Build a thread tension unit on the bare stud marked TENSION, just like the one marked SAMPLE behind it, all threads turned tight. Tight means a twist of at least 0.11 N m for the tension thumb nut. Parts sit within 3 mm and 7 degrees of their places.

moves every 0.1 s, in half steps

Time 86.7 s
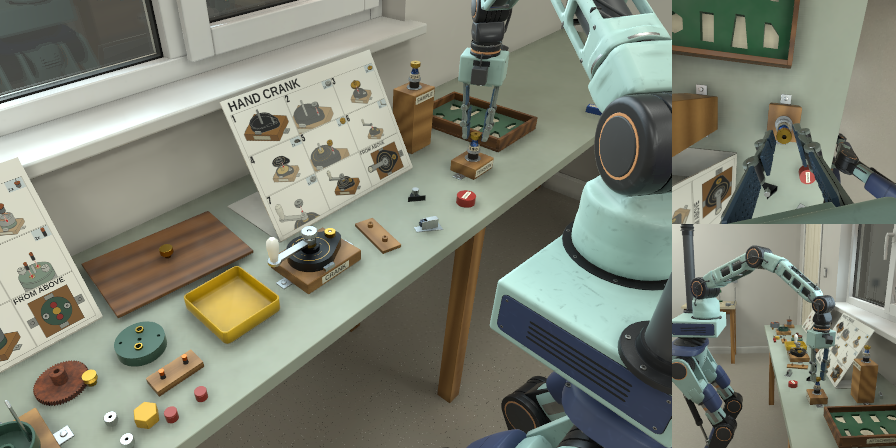C535 R578641542501600500591500458032e580532464

R500500500500526500500
R500500500500558500500
R500500500501588501500
R500500500503600500500e470502498
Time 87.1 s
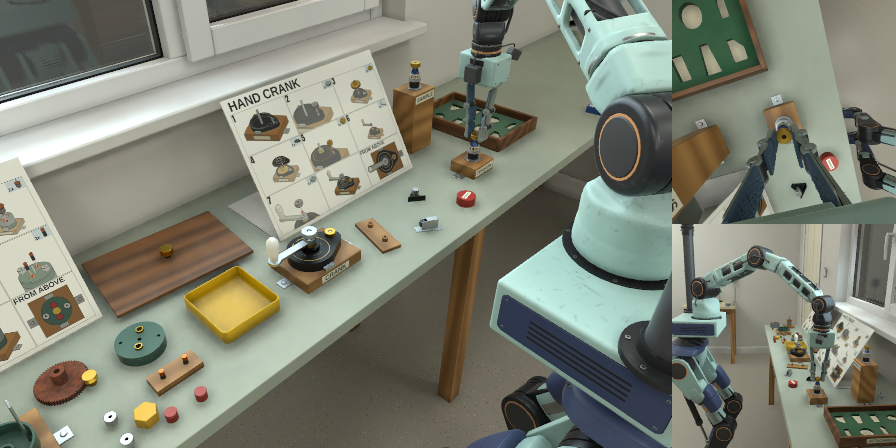C535 R578641542500600500559500419024e577532464

R500500500501604499500
R500500500501606499500
R500500500501606499500
R500500500501604499500
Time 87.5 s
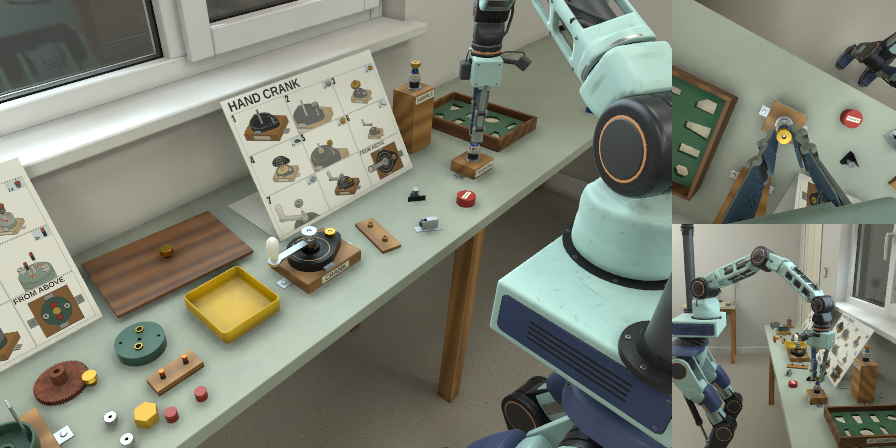C535 R578641542500600500483500402024e571533463

R499498501501598499500
R499498501501574499500
R500498503501548499500
R500498503501536501500
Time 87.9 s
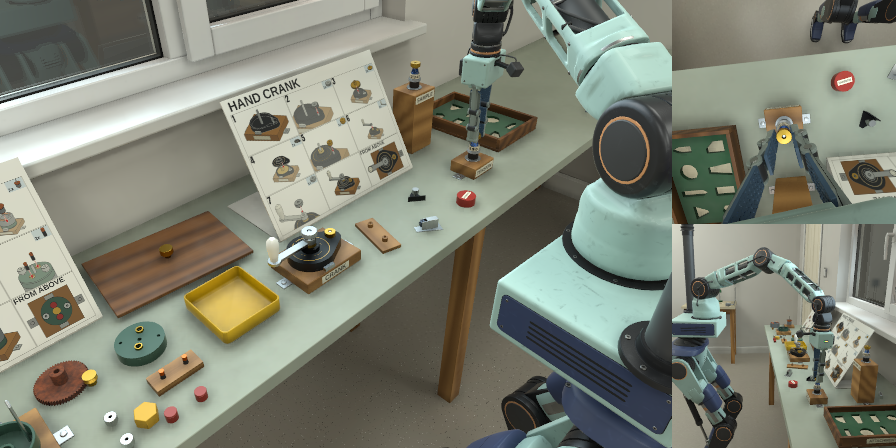C535 R578641542500600500437500422024e568535463

R500498503501536501500
R500498503501534499500e484504498
R500498503501538499500
R500498503501564499500
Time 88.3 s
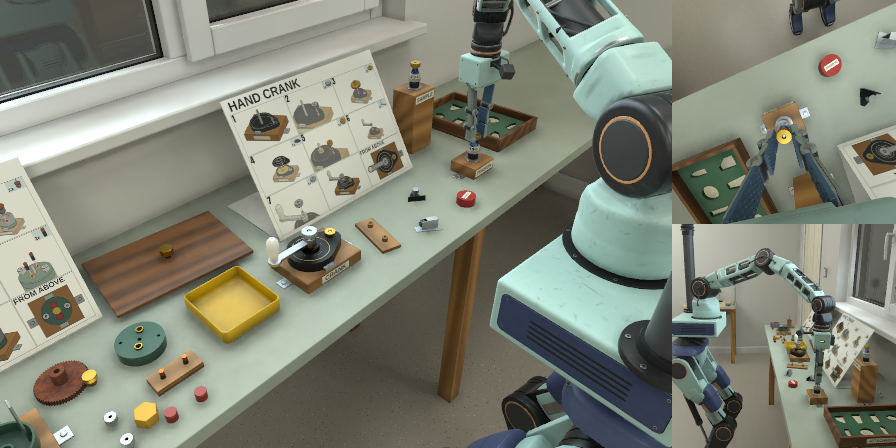C535 R578642542500600499416500446024e566535463

R500498503503590500500
R500498503503602500500
R500498503501602499500
R500498503501574499500
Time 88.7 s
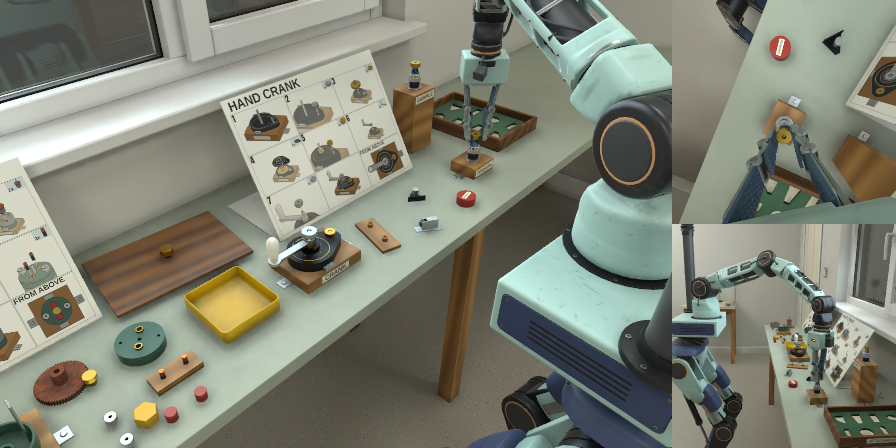C535 R578642542500600499401500515024e562538463

R501498501501550499500e483508497
R501498501501536499500
R501498501501534499500
R501496501501534499500
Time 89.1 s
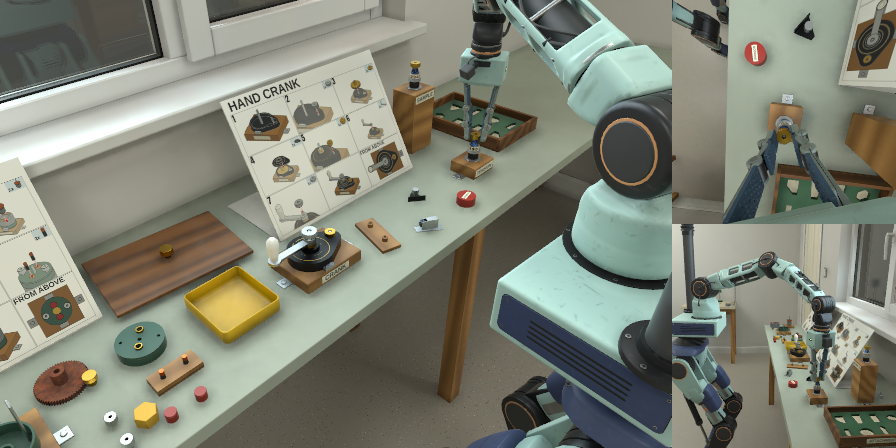C535 R578642542500600499410500543024e560539463

R501496501501538499500
R501496501501564499500
R501496501501590499500
R501496501501604499500
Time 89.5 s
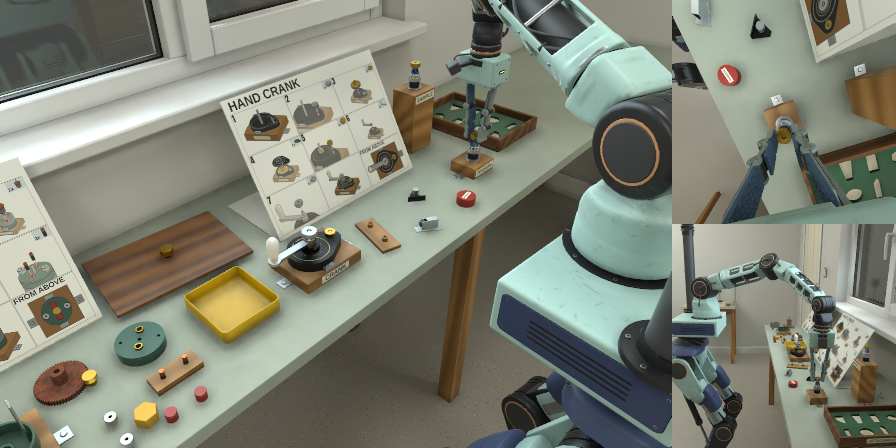C535 R578642542500600499445501583024e558541463

R501496501503606497500
R501496501503606497500e479514496
R501496501504606499500
R501496501503604500500
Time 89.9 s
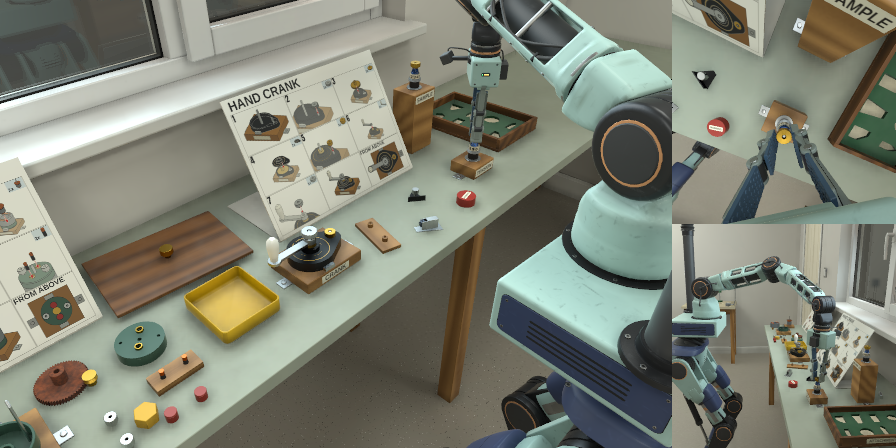C535 R578642542500600500522500598024e554544462

R501496501503604500500
R501496501501604499500e483518497
R501496501501600499500
R501496501501560499500
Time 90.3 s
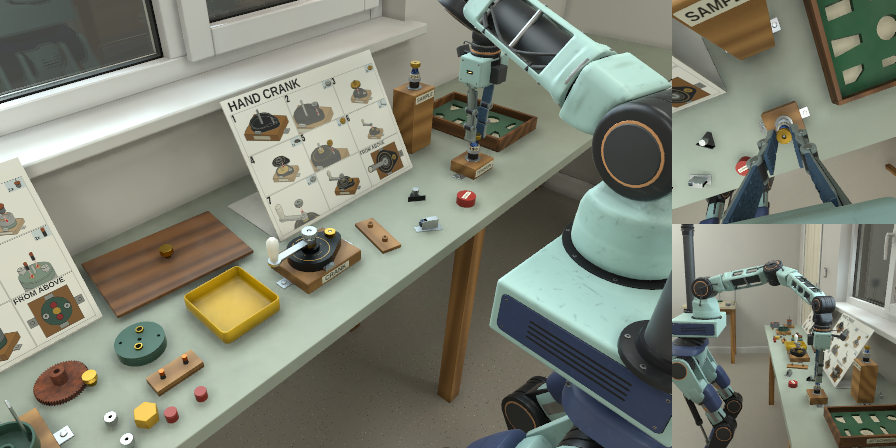C535 R578642542499600499582501558024e552547462

hold
R501496501501502499500
hold
R501496501501498499510
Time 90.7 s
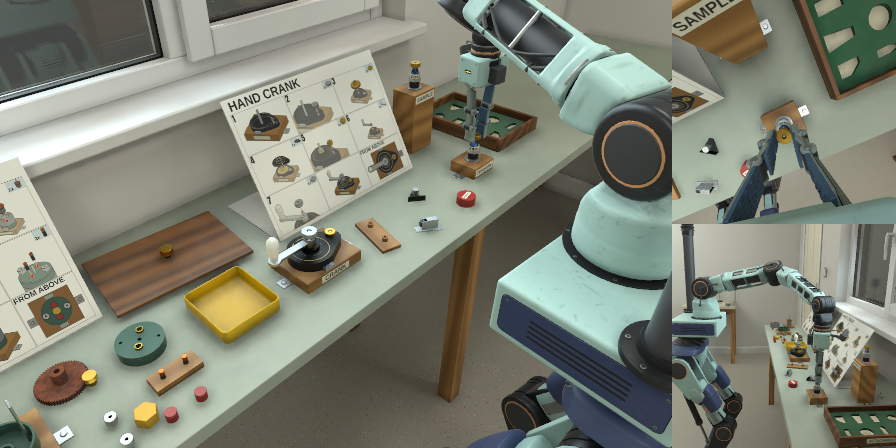C535 R578642542500600499584501555024e552548462

R501496501501490499508
R500496500501474499500
R500502497500442500500
R499502499497410500500
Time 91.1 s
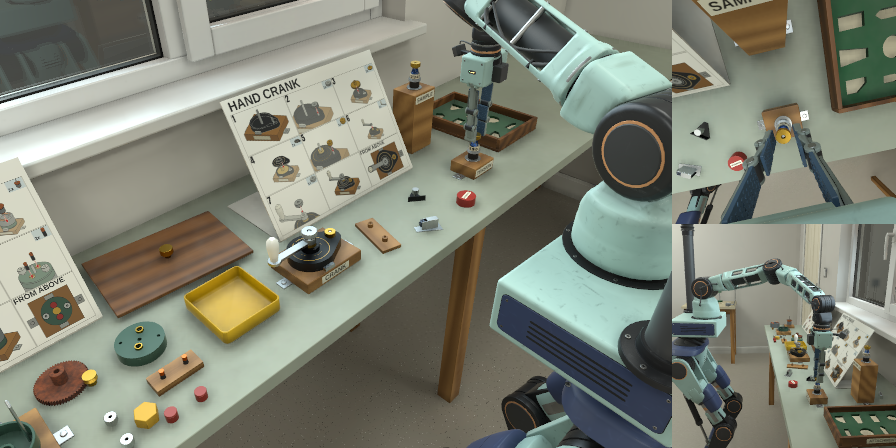C535 R578641542500600500562500578032e552546462

R501500499497398500500
R500500500499396501500e508490500
R501500499500394500500
R499502499499396499500
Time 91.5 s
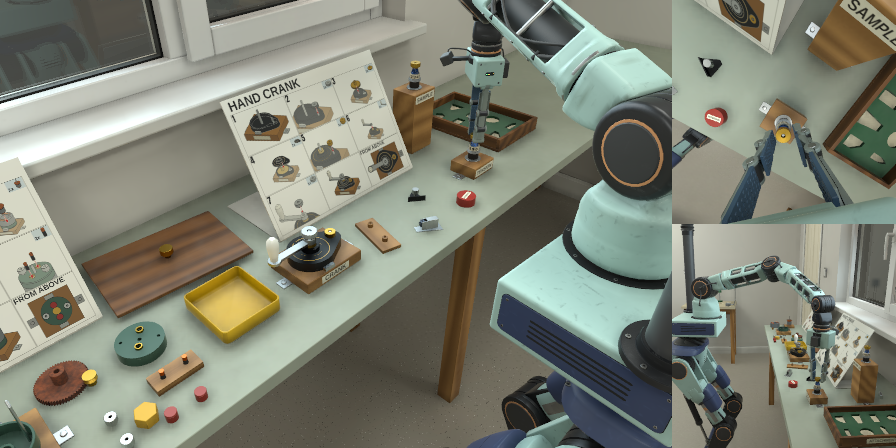C535 R578641542500600500487500599032e554543462

R500500500497396500500
R500500500497396500500
R500500500499396501500
R500500500499396501500
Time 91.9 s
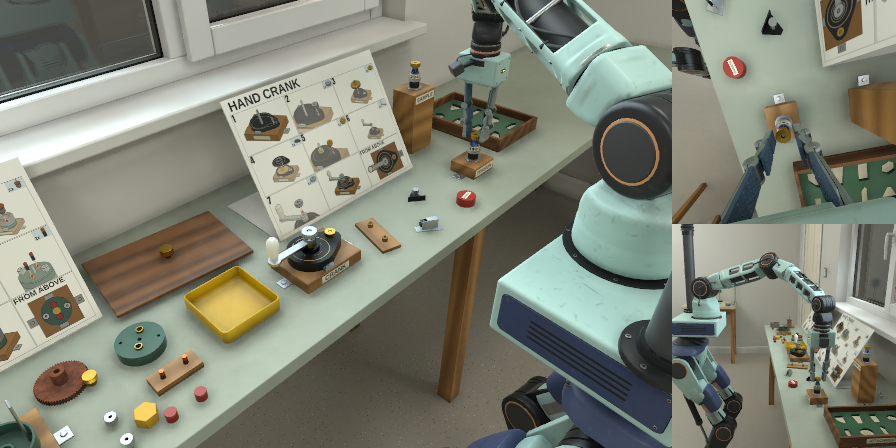C535 R578641542500600500420500561032e558540463

R503500500499394501500e514490500
R500500500500394500500
R500500500499396499500
R500500500497396500500
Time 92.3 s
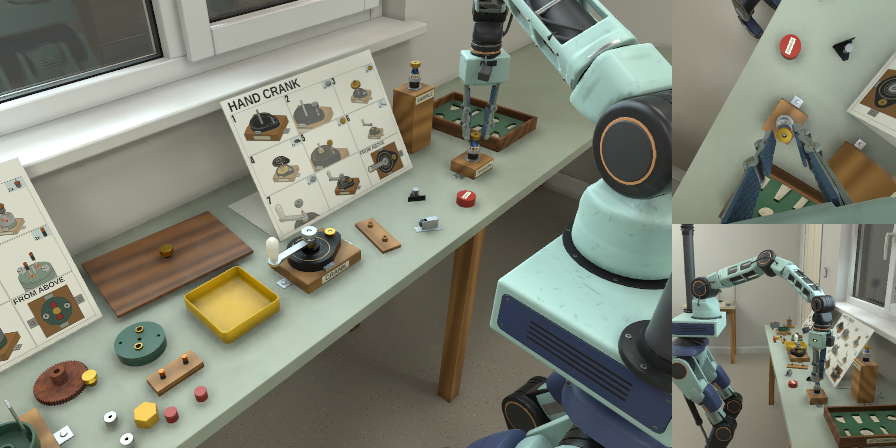C535 R578641542501600500401501485032e562537463

R500500500499394501500
R500500500499396501500
R499500499499396499500
R500502500499394499500e517492500
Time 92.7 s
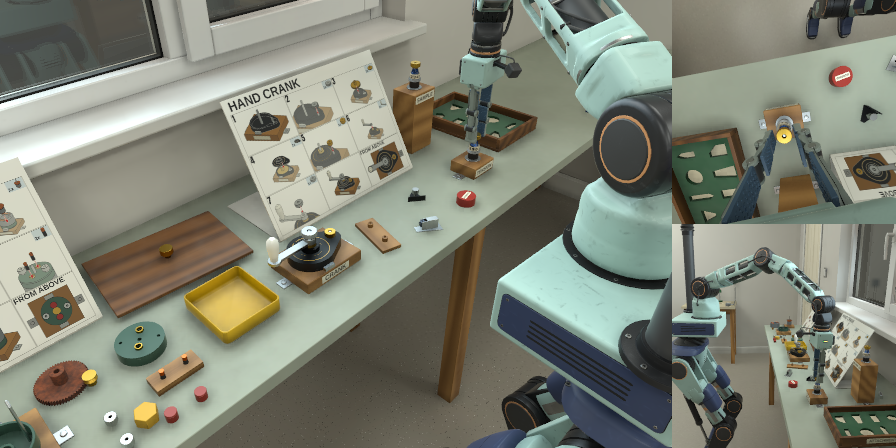C535 R578642542501600500442501418032e567534463

R500500500499398501500
R500498500499396501500
R500498500499394501500
R500502500499396501500e518496502
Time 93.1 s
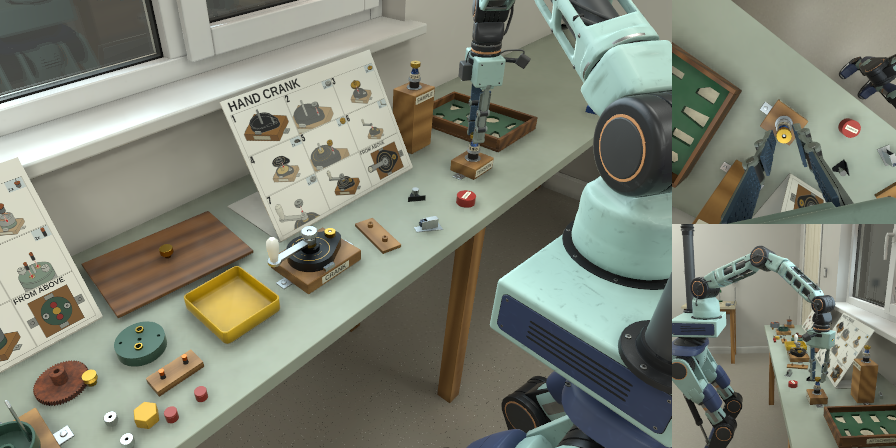C535 R578641542500600500517500401032e573533463

R500502500500396500500
R500500500499394499500
R500498500497396500500
R500500500499404501500
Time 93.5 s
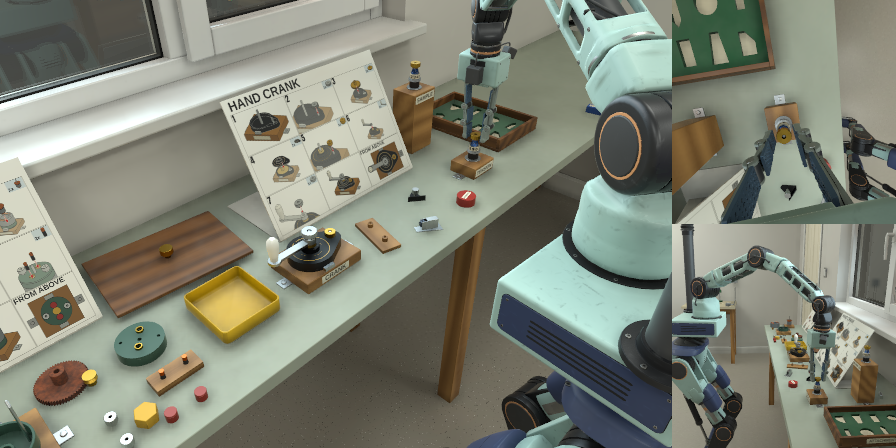C535 R578641542500600500582499443032e577532464

R500500500500438500500
R500500500500480500500
hold
hold
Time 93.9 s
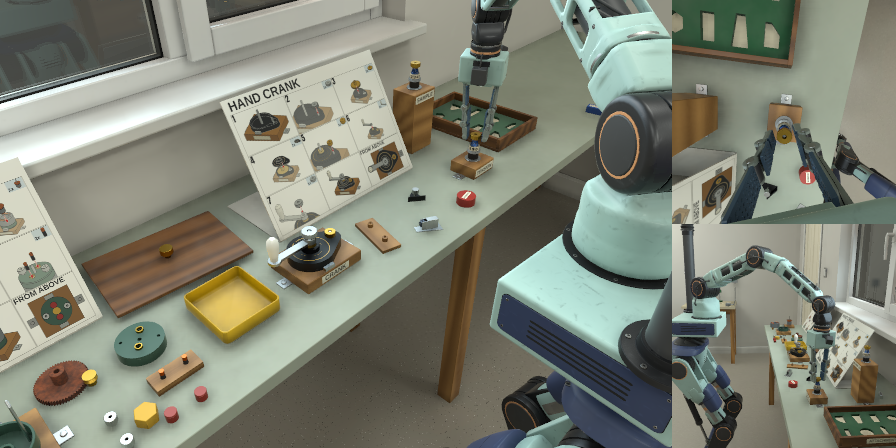C535 R578641542500600500591500459032e579532464

R501500499500510500488
R500500500500526500500
R500500500500558500500
R500500500501588499500
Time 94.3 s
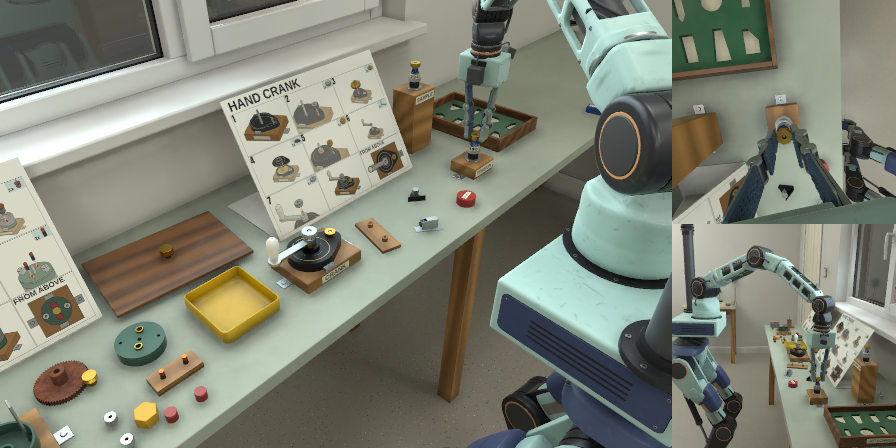C535 R578641542500600500574500432024e578532464

R500500500501600499500
R500500500503606500500e469504497
R500500500503606500500
R500500500501606499500
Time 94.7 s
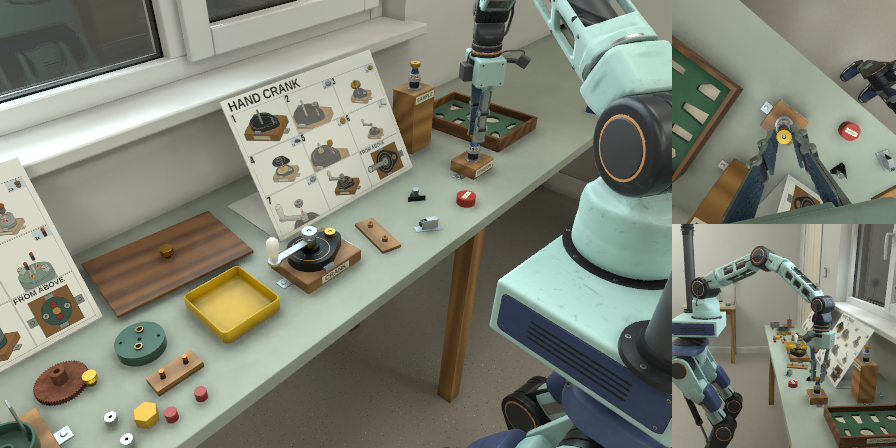C535 R578642542500600500502500400024e572533463

R499498501501602499500
R499498501501598499500
R499498501501574499500
R500498503503548500500
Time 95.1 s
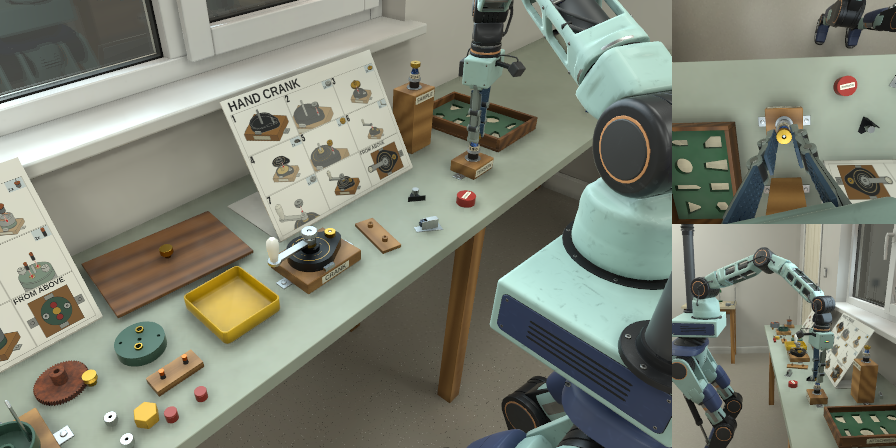C535 R578642542501600500443500418024e568534463

R500498503501538501500
R500498503500536500500
R500498503501534499500
R500498503503538500500
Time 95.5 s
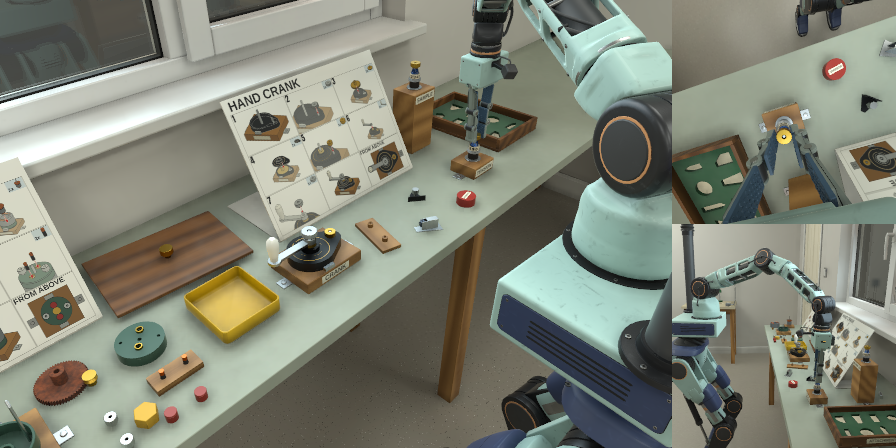C535 R578642542500600500422500437024e567535463

R500498503503564500500e480506497
R500498503501590499500
R500498503501602499500
R500498503503604497500
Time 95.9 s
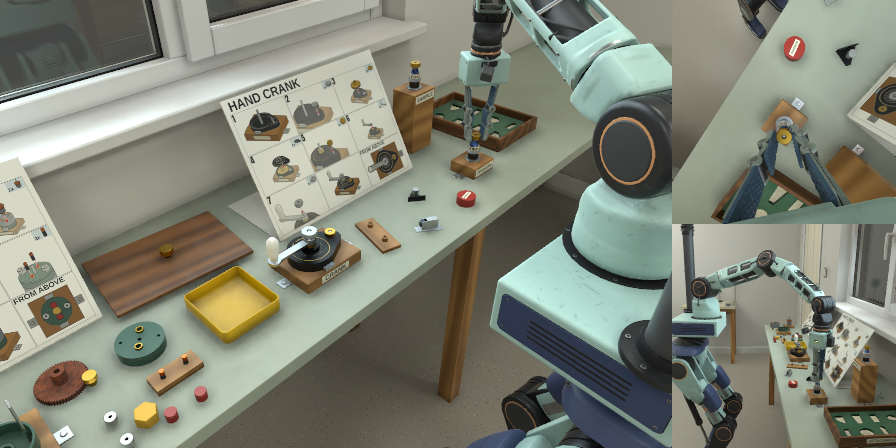C535 R578642542500600499400500500024e563537463

R500498503503604497500
R501496501503604500500
R501496501503606500500e477514497
R501496501501606499500
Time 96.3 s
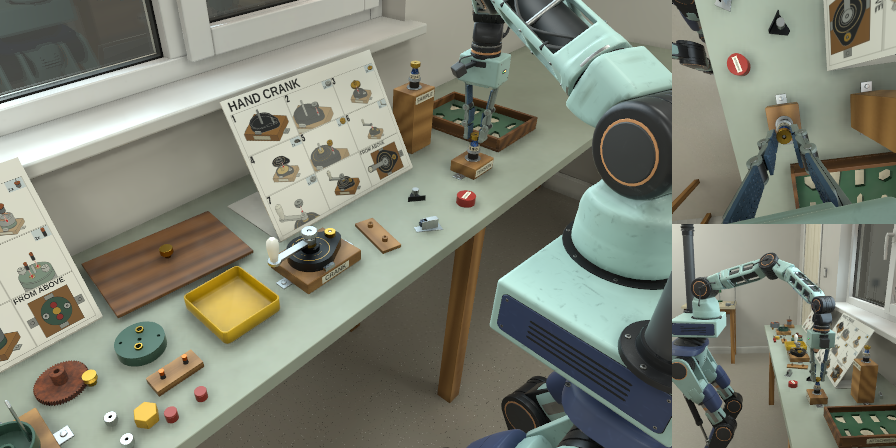C535 R578642542500600499430500571024e559540463

R501496501503606497500
R501496501503606497500
R501496501501604499500
R501496501503606500500
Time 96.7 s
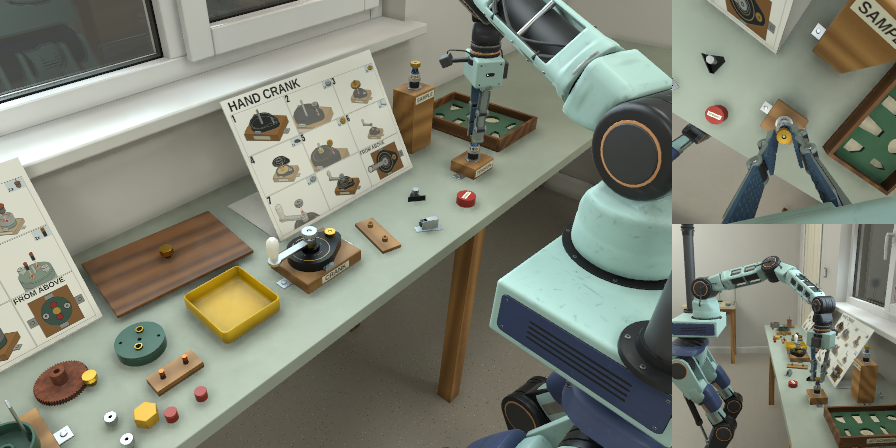C535 R578642542500600499501501600024e555543462

R501496501503604500500
R501496501501606499500e483516497
R501496501501606499500
R501496501503598497500
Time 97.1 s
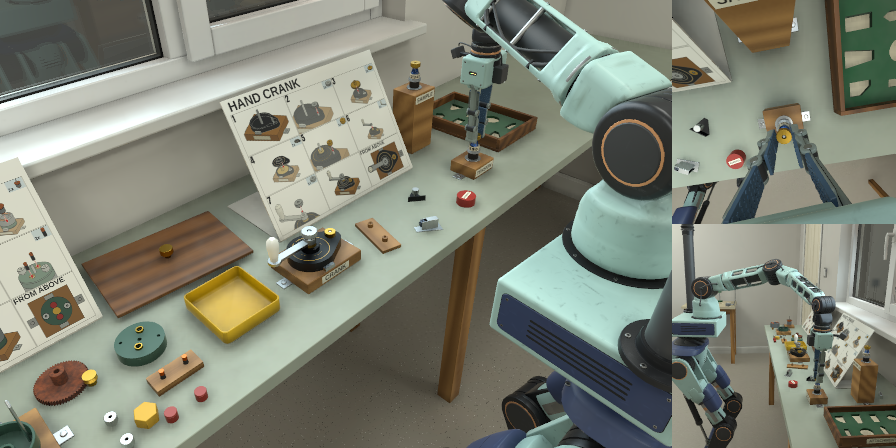C535 R578642542500600499572501569024e553547462

R501496501501560499500
R501496501501522499500
hold
hold
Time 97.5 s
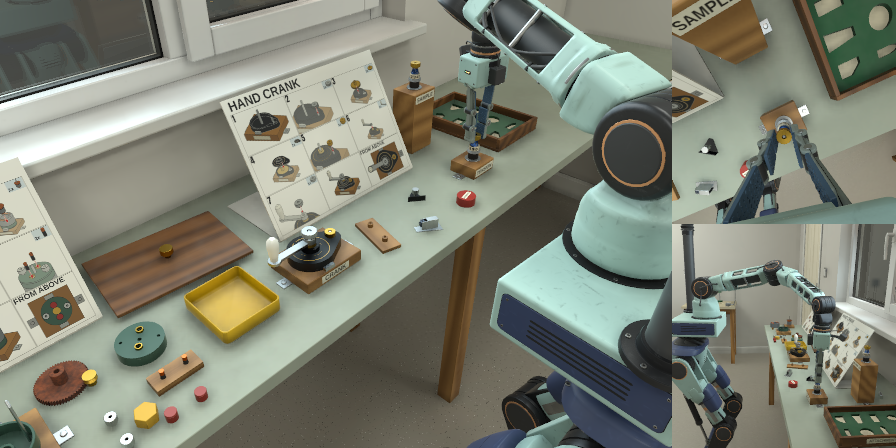C535 R578642542500600500584500555024e552547462

R501496501501490499510
R501496501501474499508
R501496501500442500500
R500498497497410500500e507490499
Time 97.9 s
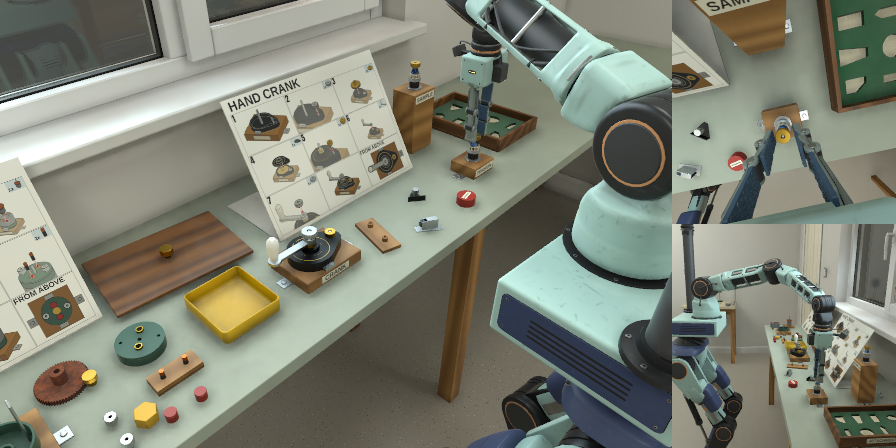C535 R578641542500600500562500578032e553546462

R500502497497398500500
R499502499499396501500
R500500500499394501500e511486500
R501502499500396500500
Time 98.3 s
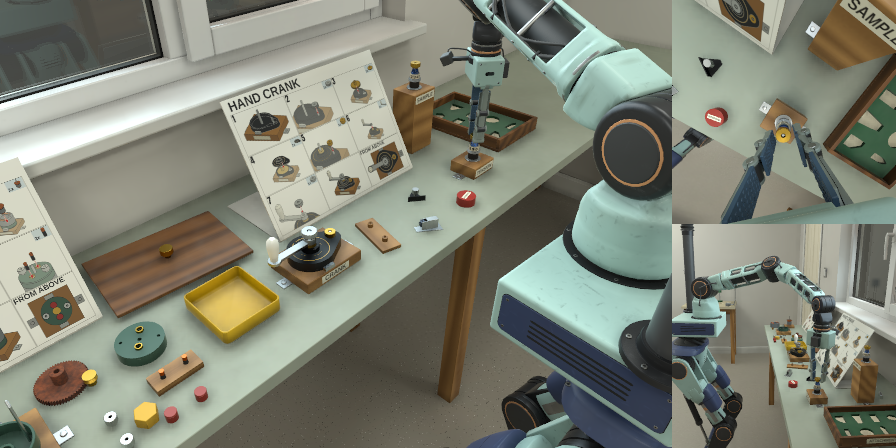C535 R578642542500600500488500599032e555543462

R500502500500396500500
R500500500497394500500
R500500500497396500500
R500500500499398501500e511492500
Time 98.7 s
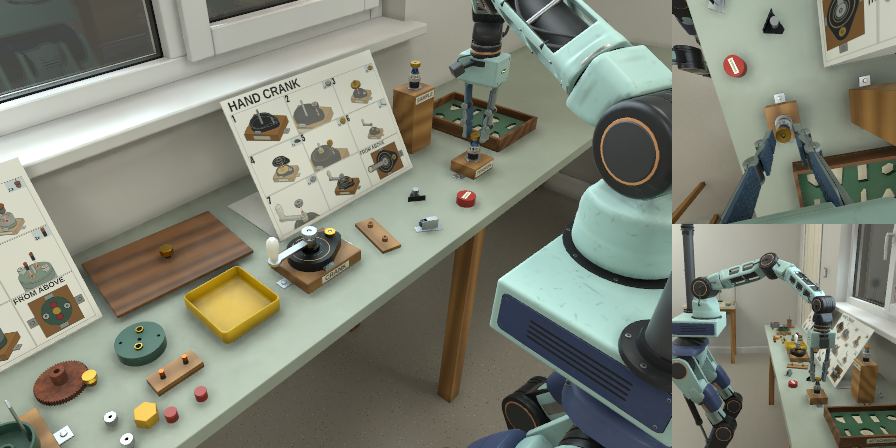C535 R578642542500600500420500560032e559540463

R501498499499398501500
R499500499499394499500
R499500501500396500500
R500500500499394501500
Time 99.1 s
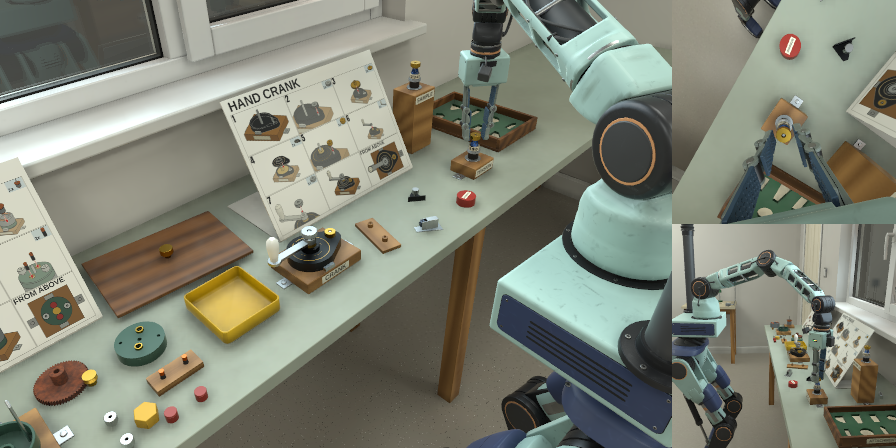C535 R578642542500600500401500485032e562537463

R501500499497396500500
R500500500499396499500
R499500501499396501500
R500500500499396501500e518492502
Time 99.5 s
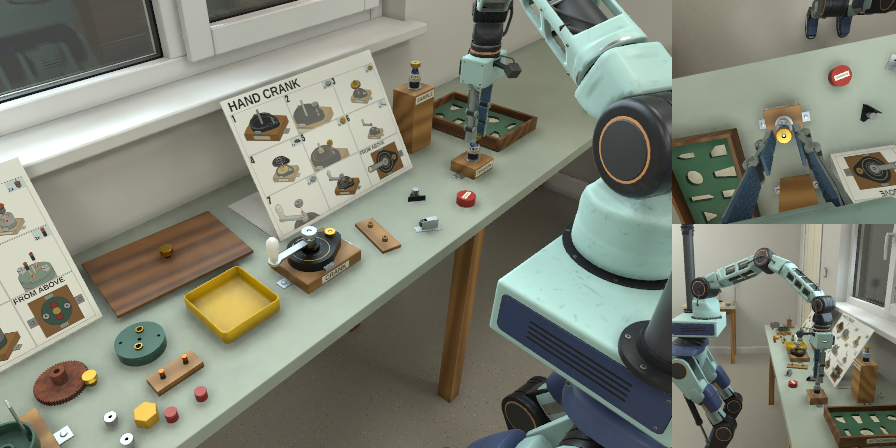C535 R578642542500600500442500419032e567535463

R501500501499396501500
R499500499500396500500
R500500500500396500500
R500500500497394500500
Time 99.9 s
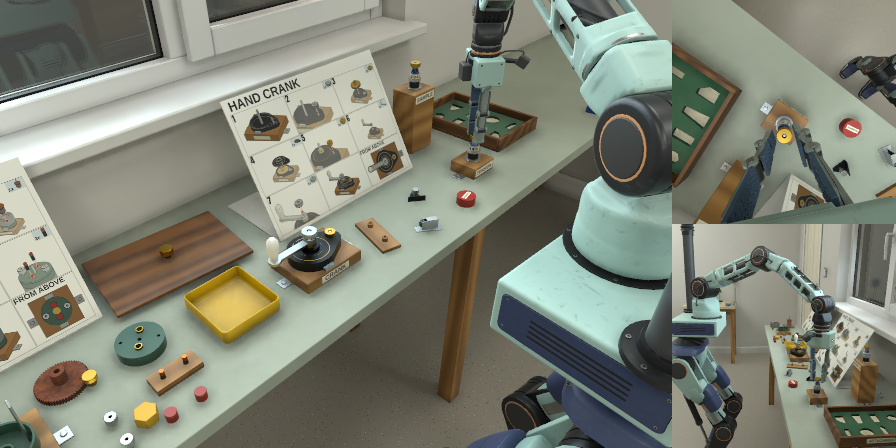C535 R578642542500600500518500402032e572533463

R500502500497396500500
R500502500499396501500e520496500
R500500500499394501500
R500498500500404500500
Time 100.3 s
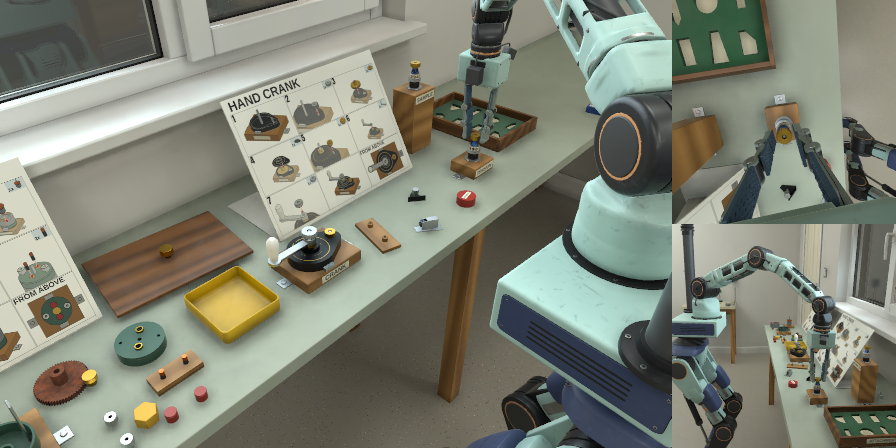C535 R578642542500600500582500443032e577532464

R500498500500440500500
hold
hold
hold
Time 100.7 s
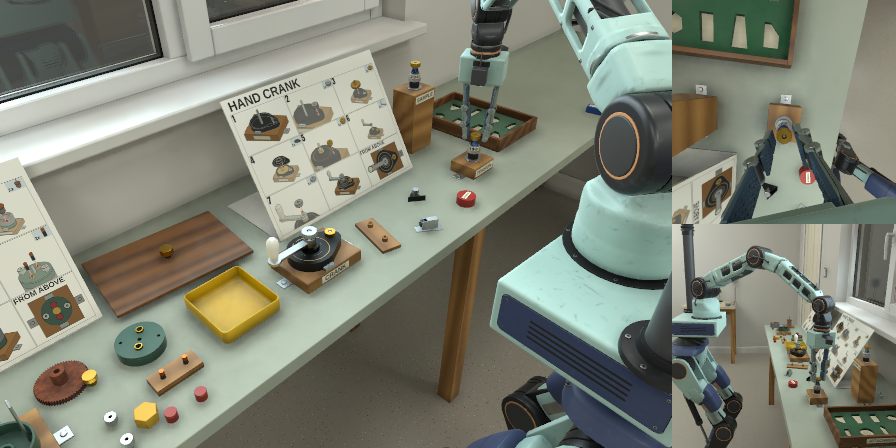C535 R578642542501600500591500458032e579532464

R500500500500510500488
R500500500500524500500
R500500500500556500500
R500500500503590500500
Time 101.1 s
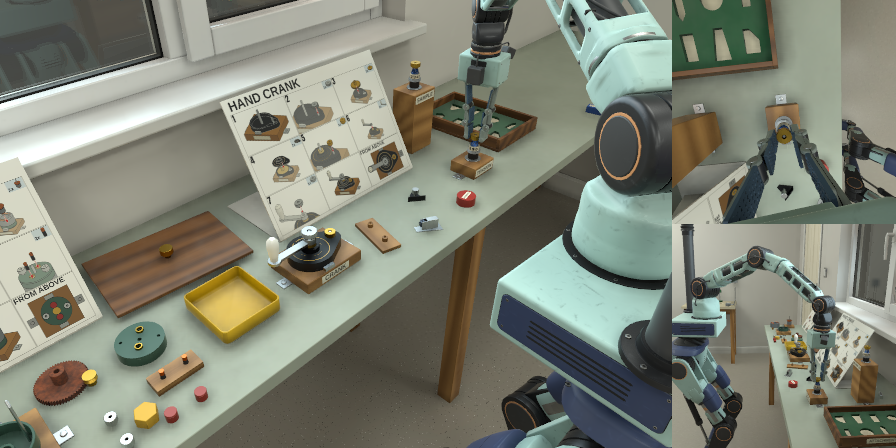C535 R578642542500600500573500432024e578532464

R500500500503604500500
R500500500501604499500
R500500500500604500500e469510500
R500500500501604499500
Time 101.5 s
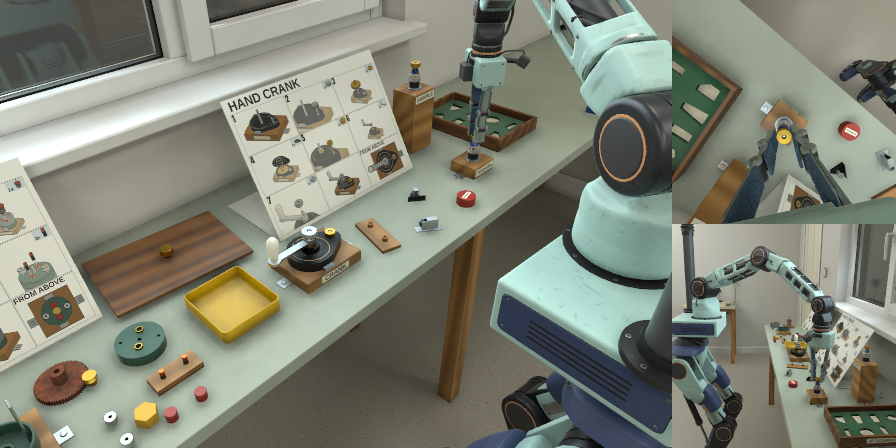C535 R578642542500600500502500400024e572533463

R499500501501604499500
R499500501501606499500
R499500501503606500500
R500500503503604500500
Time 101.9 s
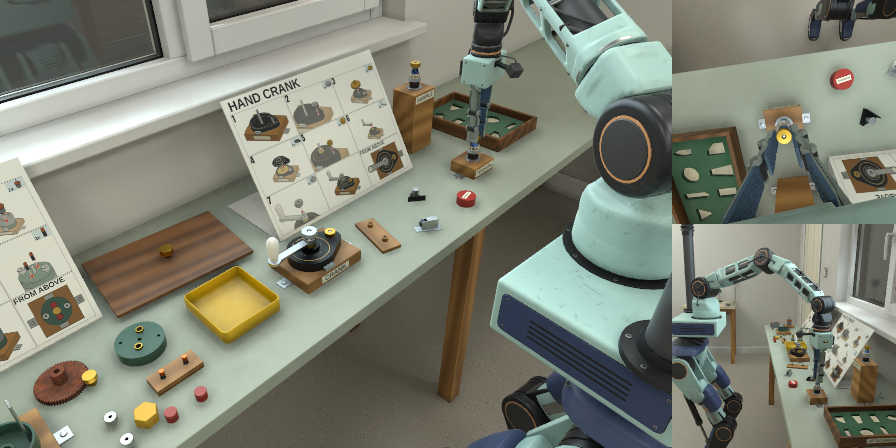C535 R578642542500600500430500429024e567535463

R500500503501606499500
R500498503501608499500e472514497
R500498503503606497500
R500498503503606497500
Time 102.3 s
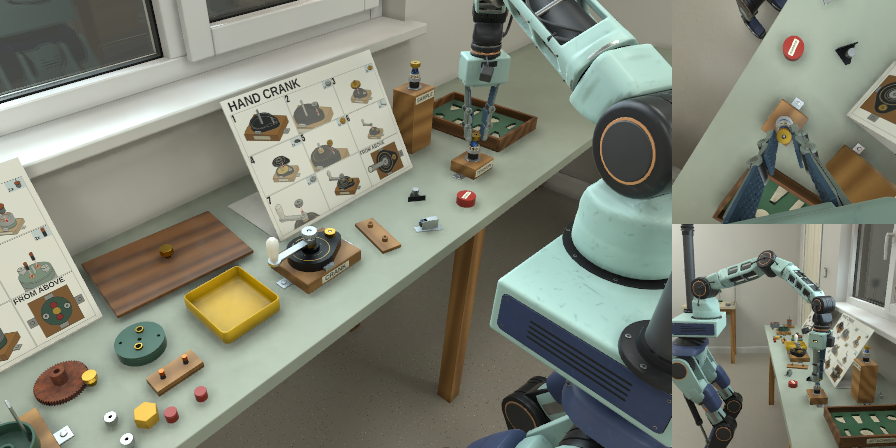C535 R578642542500600499400500501024e562538463

R501498501503606500500
R501498501503606500500
R501498501501606499500
R501498501501602499500
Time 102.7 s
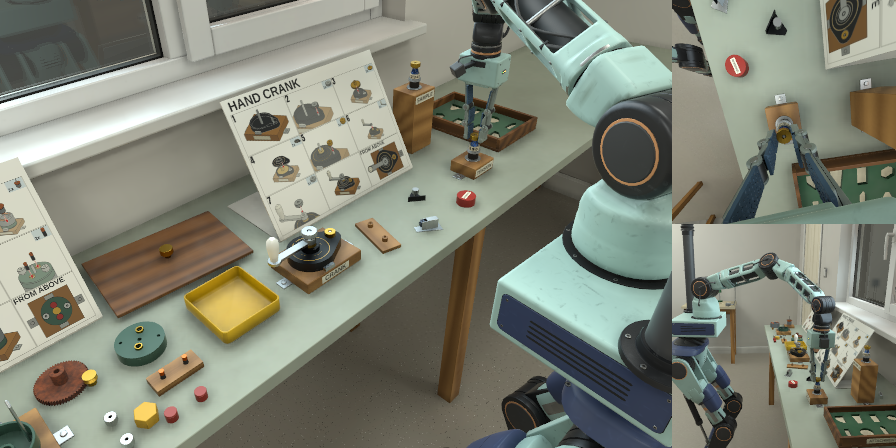C535 R578642542500600499431500573024e559540463

R501498501501582499500e482514498
R501498501501562499500
R501498501501554499500
R501498501501550499500
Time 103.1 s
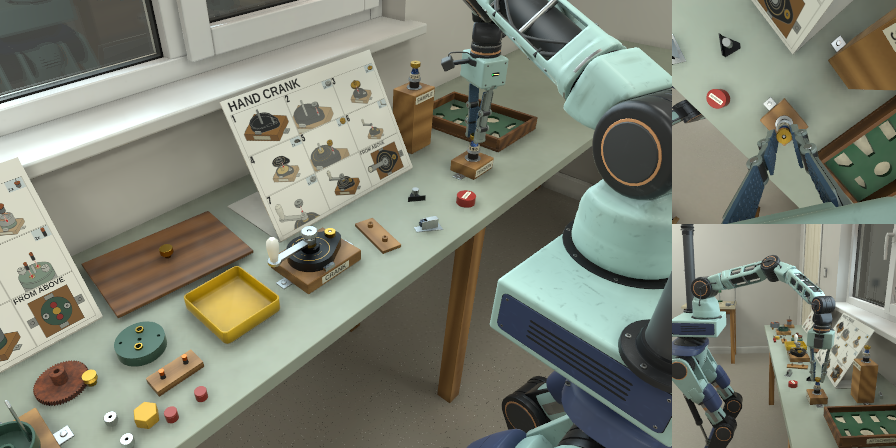C535 R578642542500600499473500596024e556543463

R501498501501550499500
R501498501501552499500
R501498501501552499500
R501498501501552499500
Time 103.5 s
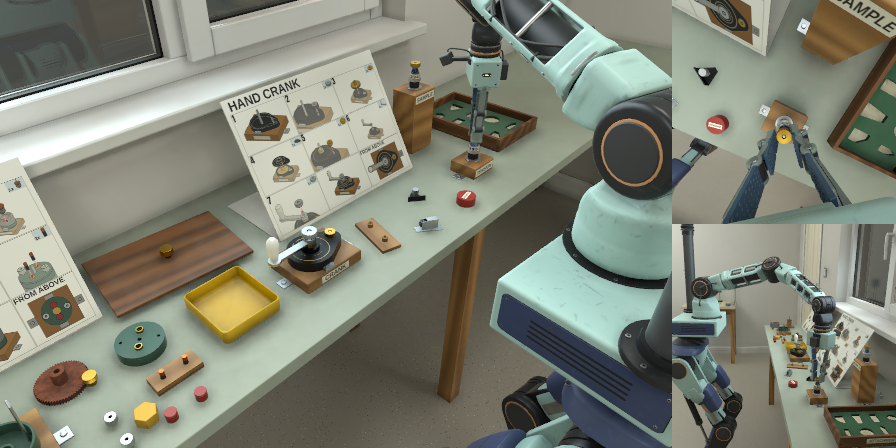C535 R578642542500600499513501599024e555544463

R501496501503550500500
R501496501503550500500
R501496501501550499500e489510497
R501496501501552499500
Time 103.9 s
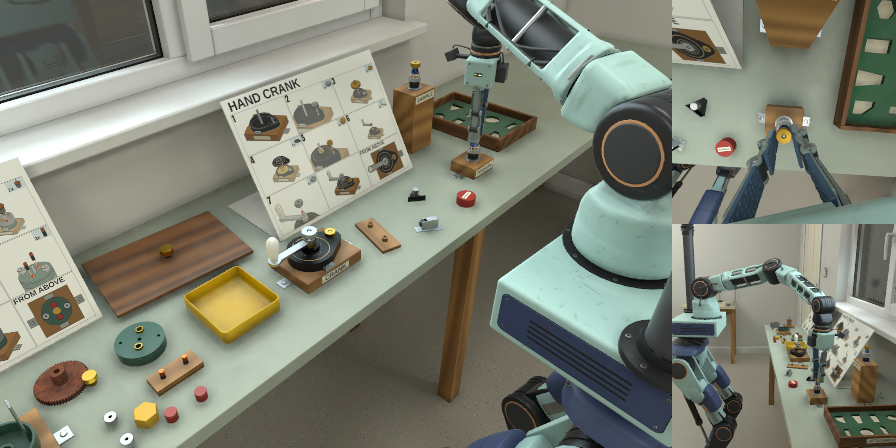C535 R578642542500600499549500587024e553546462

R501496501501550499500
R500496503501552499500
R499496504503552500500
R499496504503550500500
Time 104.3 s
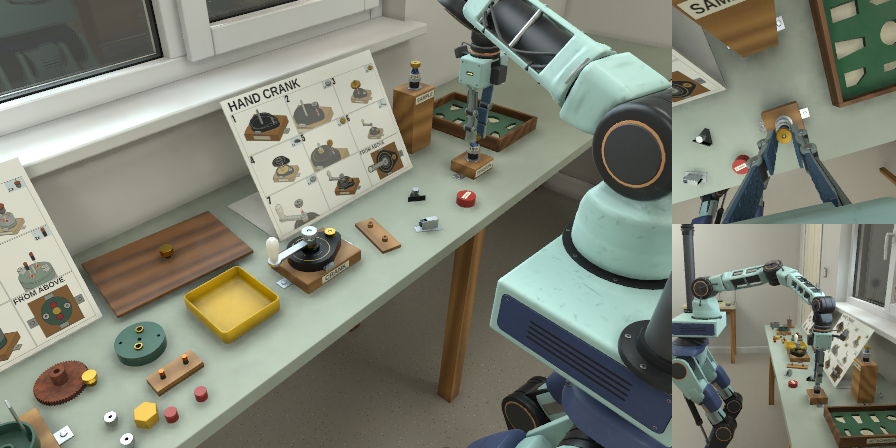C535 R578642542500600500578500562024e552547462

R501496501503530500500
hold
R503496500500502500500
hold
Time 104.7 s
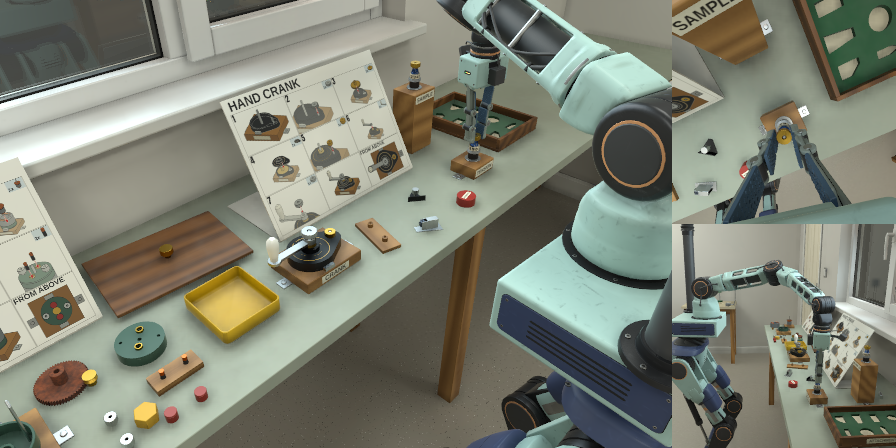C535 R578642542500600500583500555024e551547462

hold
R501496499500504500490
R503496500500506500500
hold
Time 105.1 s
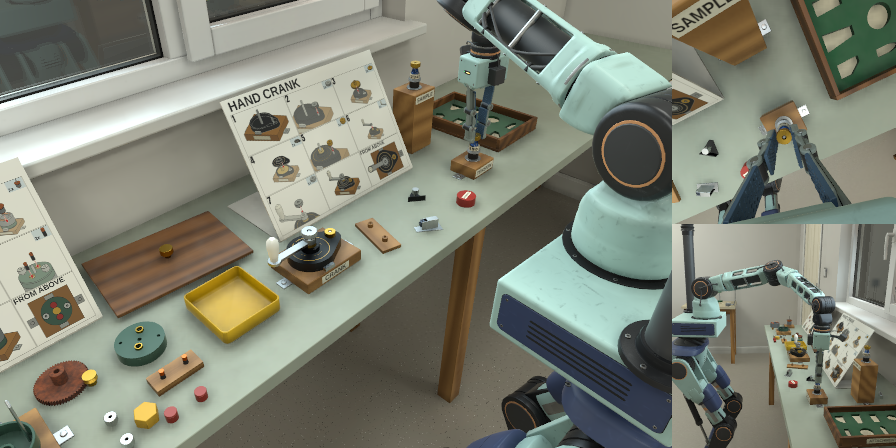C535 R578642542500600500585500553023e552547462

hold
hold
R501496499501502499521
hold
hold
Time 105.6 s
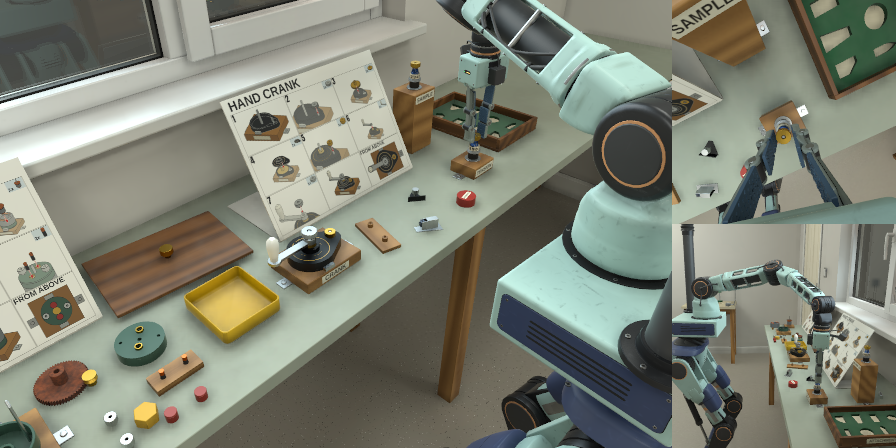C535 R578642542500600501585499553033e551547462

hold
R500502500
hold
R500488500
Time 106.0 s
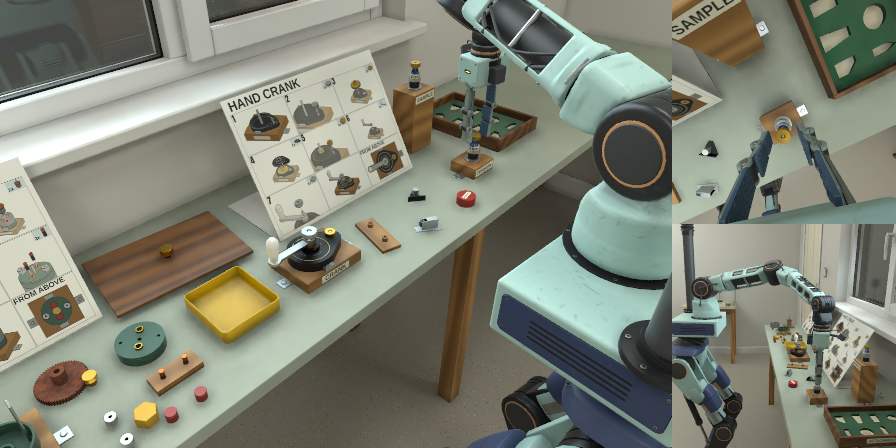C535 R578642542500600501585499553044e551547462

R499466499
R499440493e493468487
R500424480e486456480
R500418463e479444470
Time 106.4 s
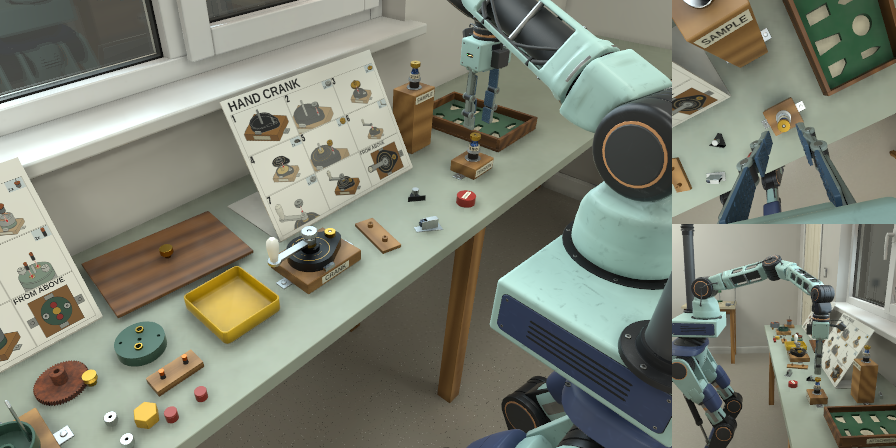C535 R578630540500600501585499553044e550540459

R502418451
R501434452
R500454466
R502474479497500500500
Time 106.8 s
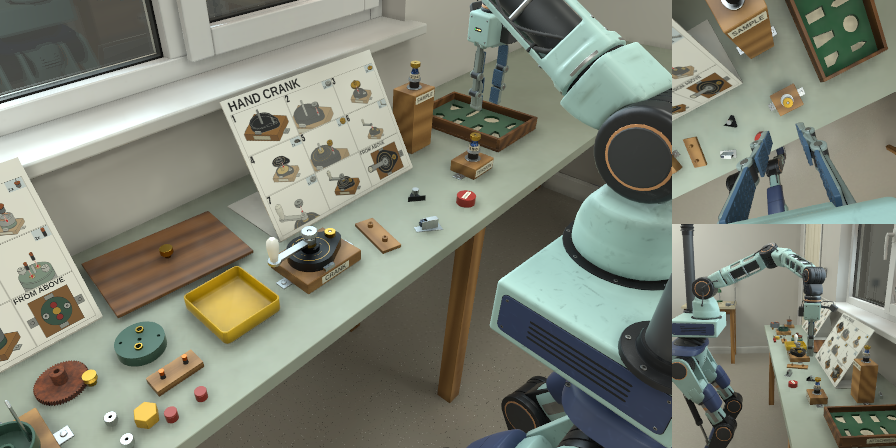C535 R579616531500600501585499553044e545528451

hold
hold
hold
R500500500
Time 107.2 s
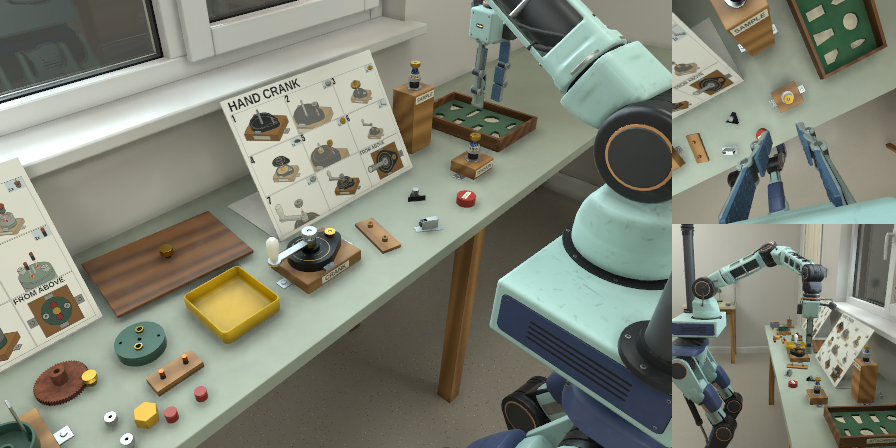C535 R579614530500600500585500553044e545527450

hold
hold
hold
hold
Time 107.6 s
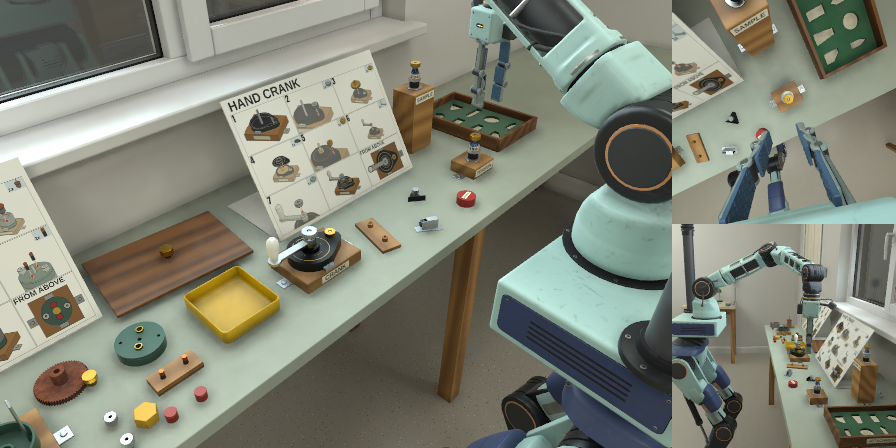C535 R579614530500600500585500553044e545527450

hold
hold
hold
hold
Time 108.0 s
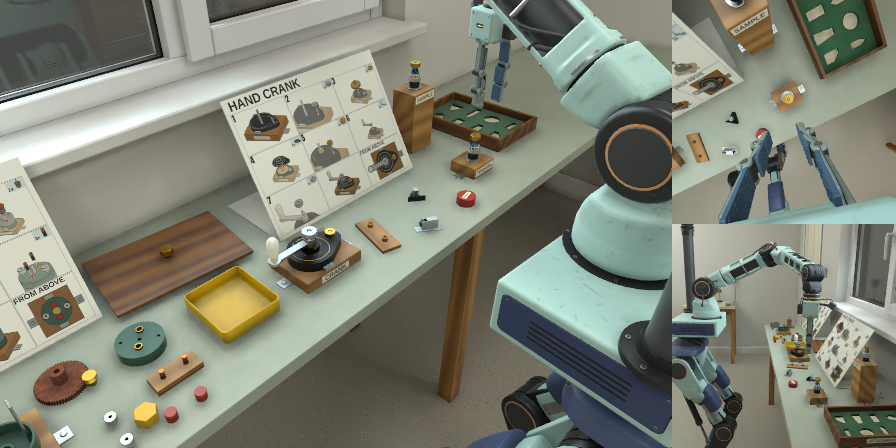C535 R579614530500600500585500553044e545527450

done
